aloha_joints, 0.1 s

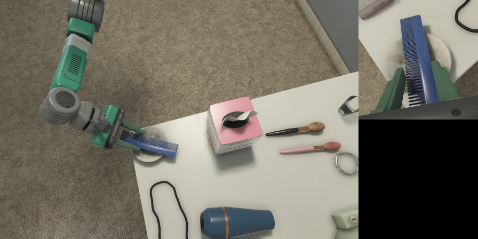R joints 59 39 -48 78 73 -86 113, 564 -128 46, 36 64 -68, 87 -49 0, 39. Torso joints 176. Camera 767 -21 684, -34 4 -94, 25 97 -5
[1.025, 0.675, -0.840, 1.355, 1.267, -1.497, 1.978, 0.35, 0.176]

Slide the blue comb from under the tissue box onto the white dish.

[1.023, 0.670, -0.840, 1.344, 1.262, -1.491, 1.966, 0.31, 0.176]
